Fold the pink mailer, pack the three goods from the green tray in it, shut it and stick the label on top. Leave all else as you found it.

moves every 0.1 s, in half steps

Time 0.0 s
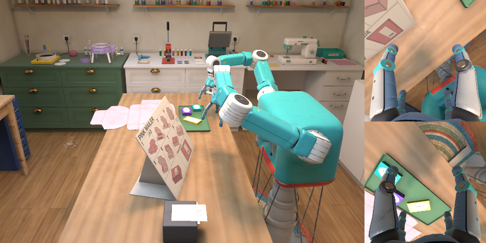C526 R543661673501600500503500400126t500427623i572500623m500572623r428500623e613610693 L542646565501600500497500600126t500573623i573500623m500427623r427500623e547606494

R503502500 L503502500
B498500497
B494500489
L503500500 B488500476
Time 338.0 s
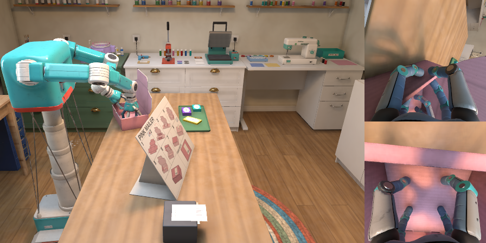C526 R427690645501600501404500528080t500453623i548500622m500547622r451500622e410604588 L412679684565568534507450586031t500516618i512500617m500471620r479500619e387628736

R511506506500500500500m500498501 L508504503500500500500t500499500i497500498m500508498r507500497
Rt500501500r505500501 Lt500501500
Rm500499501
Ri499500500r501500500 Lt500494499i489500496m500512496r512500496
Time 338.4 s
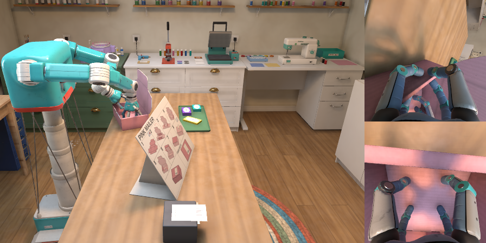C526 R427689646501600501404500528078t500454623i548500623m500546623r455500623e410604588 L412679684566567534507450586029t500515618i513500617m500473620r481500619e387628737

Rm500501500r499500500 Lt500493499
Ri499500500 Lt500495500i491500497m500510497r510500497
R504520498499500502500r498500500 L500512503502500504500t500500501i494500498m500506499r506500498
R499538492 L497520508503500505500t500503501i498500500m500501500r502500499
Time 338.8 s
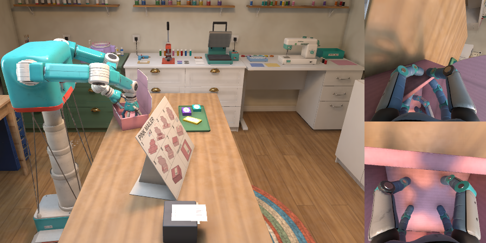C526 R427689646500600501404500528078t500454623i547500623m500546623r455500623e410604588 L412678684566567534507450586025t500512619i513500619m500474620r482500620e387628737

R497542490497498500500i499500501 L495522509505498507500t500505502i502500501m500498501r499500501
R498542493t500499500r499500500 Lt500505502i504500502m500495501r497500501
R499542494i500500502 L498522509503500505500t500510504i512500504m500493503r494500503
Lt500509503i512500504m500505503r495500503
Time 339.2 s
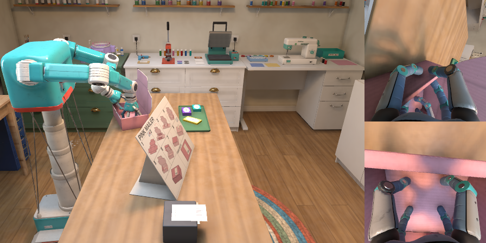C526 R427690645501600501404500528079t500454623i546500622m500546622r453500622e410604587 L411679684565568535507449586037t500518621i517500621m500468622r477500622e387629736

Rr501500501 Lt500503502i504500502m500502502r495500502
R499540494 L503514505505502504500t500496501i497500501m500501500r498500501
R499538494 L507518508505504504500t500495500m500499499
Ri501500503 L509520507505508504500t500494500i495500500
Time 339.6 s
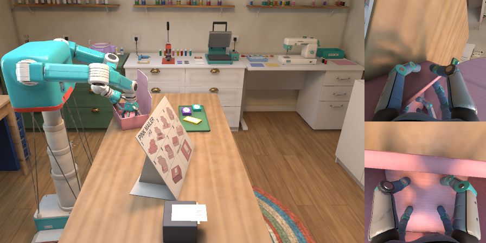C526 R427690645501600501404500528079t500454623i546500622m500546622r453500622e410604587 L411680684565568534509449586042t500521624i521500623m500466624r473500624e387628737

Ri501500503m500501502 L508520506505508504500t500494500i495500500
Rr502500502 L508518503503508502500t500495500i495500500m500501500
L508518503503508502500t500494500i495500500m500501500
Rr503500501 L506516505505506504500t500494500i494500500
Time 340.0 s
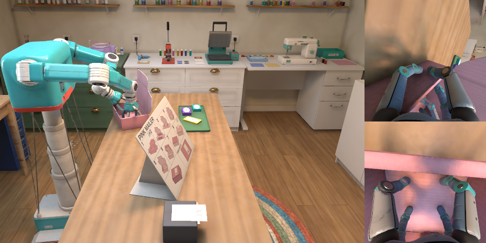C526 R427690645500600501404500528079t500453623i545500623m500546623r452500623e410604587 L412682685567568530514449585038t500514623i515500623m500463623r473500624e387628739

Ri503500502r503500501 L506514505t500494500i494500500m500501500
Li494500499m500500501
Rr504500501 Lt500500499i494500499
Lt500496498i496500498m500503500r504500499
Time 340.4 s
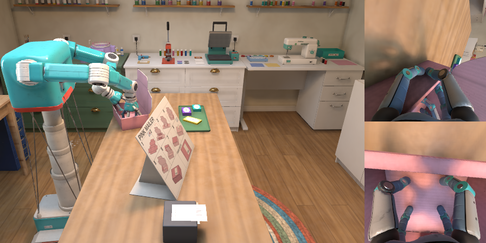C526 R427689645500600501404500528079t500453623i545500623m500546623r452500623e410604587 L412682685567568529515449584036t500510624i510500624m500461623r473500624e387628739

Ri504500502 Lt500489494i487500493m500516497r515500495
Lt500482489i479500485m500527491r525500488
Rr505500501 Lt500477484i470500476m500538484r533500481
R499538494i505500502 L502512504t500477483i470500475m500539483r532500480
